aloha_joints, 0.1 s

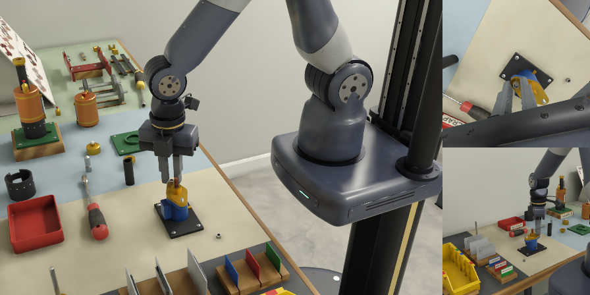R joints 5 33 106 0 42 122, 429 -32 945, 0 0 -100, -79 61 0, 16. Torso joints 563. Base. Camera 667 758 1519, -35 -78 -52, -91 40 0
[0.089, 0.569, 1.849, 0.003, 0.725, 2.136, 0.15, 0.563, 0.000, 0.000, 0.000]

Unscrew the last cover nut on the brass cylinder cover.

[0.088, 0.571, 1.848, 0.003, 0.725, 2.233, 0.15, 0.563, 0.000, 0.000, 0.000]
